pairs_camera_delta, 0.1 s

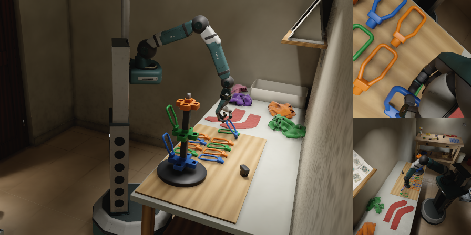R 301 26 1956, 49 87 6, -74 38 56, 0, tips 18 34 107, 19 53 109, 7 45 63. Base. Camera 1727, 7 -92 -39

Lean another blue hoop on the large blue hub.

position x=-2 y=-13 z=-10 rotation rx=+0.0 ry=+1.2 rz=+1.0 thumb thumb_x=+1 thumb_y=+8 thumb_z=-4 index index_x=+1 index_y=-8 index_z=-4 middle middle_x=+0 middle_y=+0 middle_z=+0 | base forward=+0 left=+0 turn_left=+0.0
